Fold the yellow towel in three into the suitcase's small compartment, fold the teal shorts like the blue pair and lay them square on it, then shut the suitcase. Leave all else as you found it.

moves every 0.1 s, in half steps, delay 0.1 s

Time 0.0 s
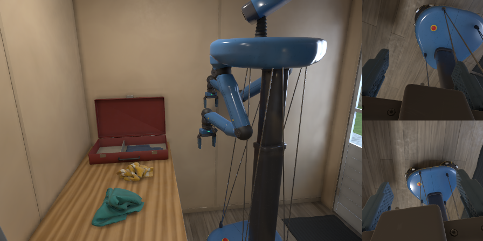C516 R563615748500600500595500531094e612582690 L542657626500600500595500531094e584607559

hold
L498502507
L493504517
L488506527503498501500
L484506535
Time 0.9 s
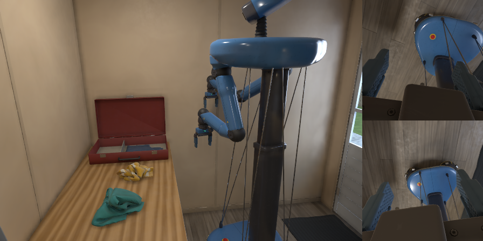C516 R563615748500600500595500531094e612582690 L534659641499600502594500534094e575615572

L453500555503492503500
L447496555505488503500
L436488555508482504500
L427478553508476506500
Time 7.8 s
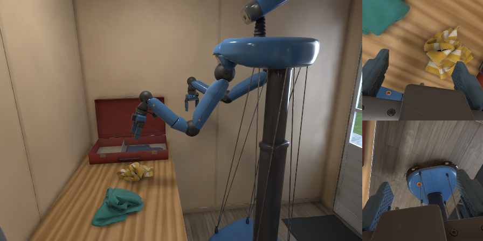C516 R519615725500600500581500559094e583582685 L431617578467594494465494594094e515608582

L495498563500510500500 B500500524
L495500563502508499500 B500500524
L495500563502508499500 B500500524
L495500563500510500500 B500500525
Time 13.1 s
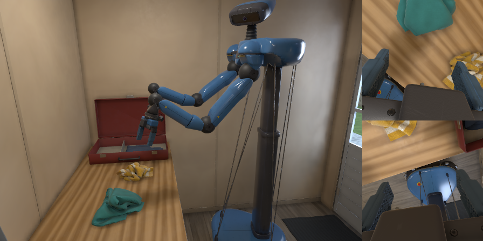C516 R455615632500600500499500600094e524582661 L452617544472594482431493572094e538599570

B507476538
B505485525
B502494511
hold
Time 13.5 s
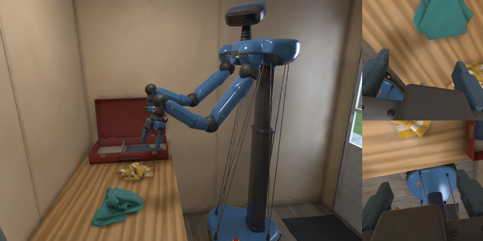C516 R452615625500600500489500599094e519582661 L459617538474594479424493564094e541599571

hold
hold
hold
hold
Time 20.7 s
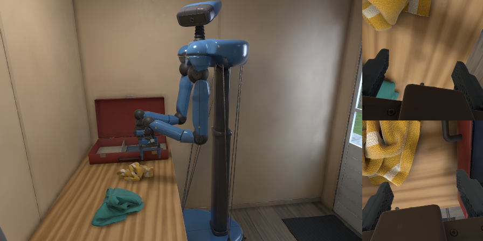C516 R426661643500600500489500599094e495619679 L448660594501600500599499512094e525621579

B513500500
B508500500
B504500500
hold
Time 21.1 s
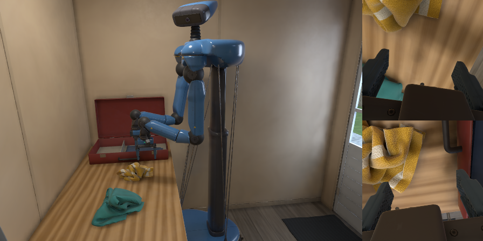C516 R422661643500600500489500599094e491619679 L444661593501600500599499512094e521621579

hold
hold
hold
hold
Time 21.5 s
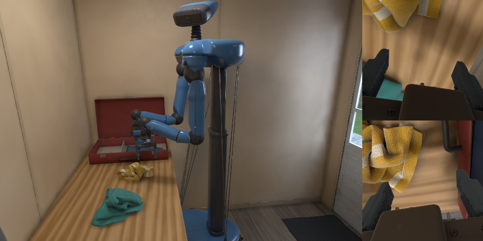C516 R422660643500600500489500599094e491619679 L445660593500600500599500512094e521621579

R496510499500504500460 L499512504500500500460
R494522500500506500460 L499526511500500500460
R492534501500510500460 L500538519500500500460
R488542502500514500500 L501548523
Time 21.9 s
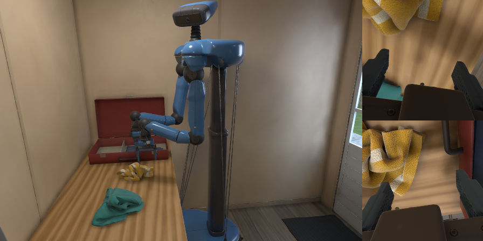C516 R421665643500600500494500600079e491619679 L444666596501600499599499512092e521621579

R485546501500514500460 L501554523501500502460
R485548501500514500462 L499556523501500502460
R485548501500516500500 L499556523
R485548501501516502500 L499554523
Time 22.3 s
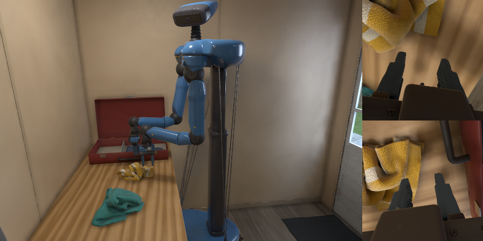C516 R418676643501600500505500600026e489619678 L444678601500600499599500512037e521621578

R487546500499514503500 L500552525
R487544500498514501500 L499550523
R489536499500512500500 L500542519502502499500
R494524500500508500500 L500530513
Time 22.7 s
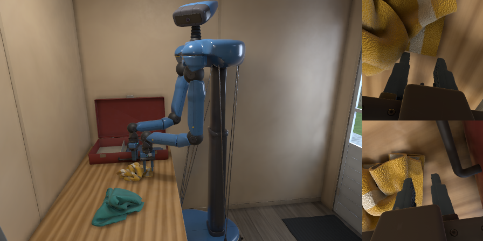C516 R415686643500600500516500599026e486618677 L444690606500600500599500511037e519621579

R496512499 L500514506
hold
hold
R503498501
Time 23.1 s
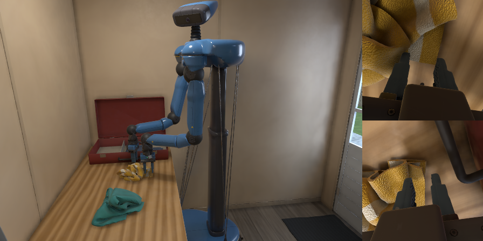C516 R414687643500600500517500598026e486618677 L444691607500600500599500511037e518621579

hold
hold
L499510503
L499520504
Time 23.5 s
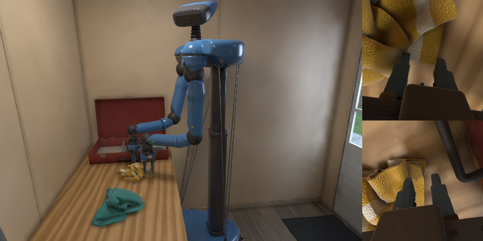C516 R414687643500600500517500598026e486618677 L444692607500600500599500511037e518621579

L499524504
L499522503501500502500
L501514502
hold
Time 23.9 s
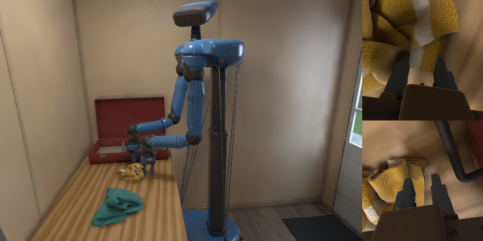C516 R414687643500600500517500598026e486618677 L444696608499600500599501511037e517621579

hold
hold
hold
hold
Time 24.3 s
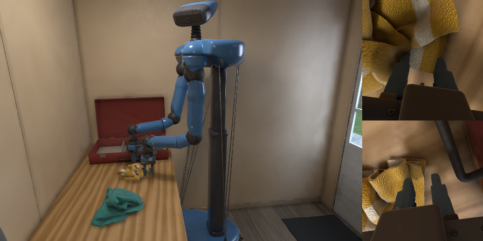C516 R414687643500600500517500598026e486618677 L444696608499600500599501511037e518621579

hold
hold
L502504499
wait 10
L502498499499500498493
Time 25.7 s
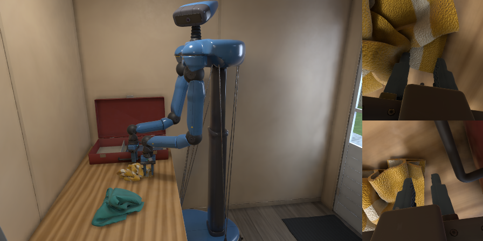C516 R414687643500600500517500598026e486618677 L444696608499600500599501511037e518621579

L503496497
L507498496499500496500
L508500491
L505500490499500498500
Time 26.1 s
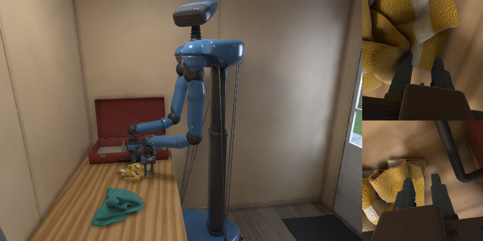C516 R414687643500600500517500598026e486618677 L445695607500600500599500512030e518621579

L503502491499500498500
L502504493
L501506496
L499508498
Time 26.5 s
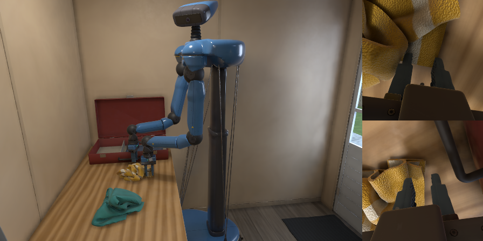C516 R414687643500600500517500598026e486618677 L445696605501600500599499512030e518621579

L500510500
L500510500
L500508500
L500504500
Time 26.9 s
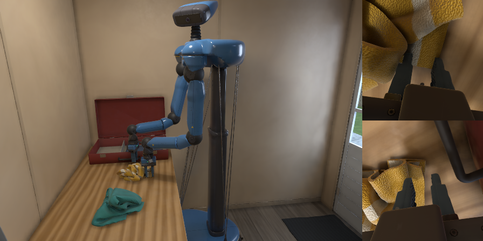C516 R414687643500600500517500598026e486618677 L445698605501600500599499512030e518621579

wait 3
L500504500
hold
L500504500
hold
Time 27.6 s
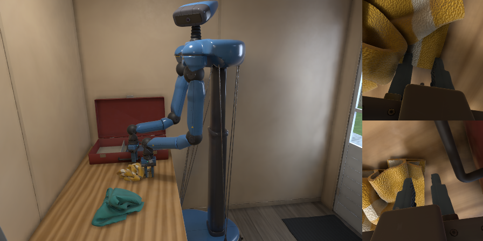C516 R415687643500600500517500598026e486618677 L445698605501600500599499512030e518621579

hold
L500506500
hold
hold
L500504500
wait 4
L500506500500500500497
hold
hold
L502504499499500498497
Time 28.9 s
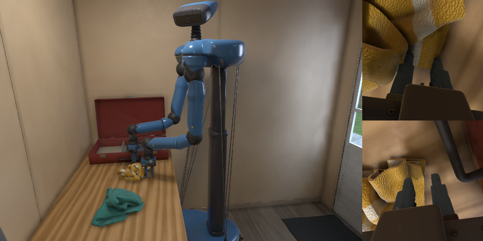C516 R414687643500600500517500598026e486618677 L445698605500600500599500512027e518621579

hold
L502506499500500500497
hold
L504506501499500498497
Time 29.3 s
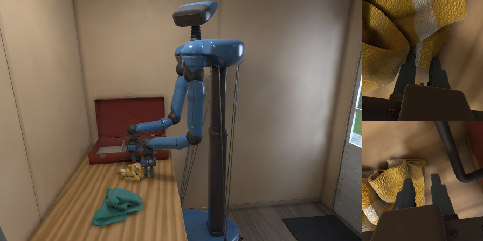C516 R414687643500600500517500598026e486618677 L445698605500600500599500512022e518621579

hold
L502506499499500498497
hold
L504508499500500500497
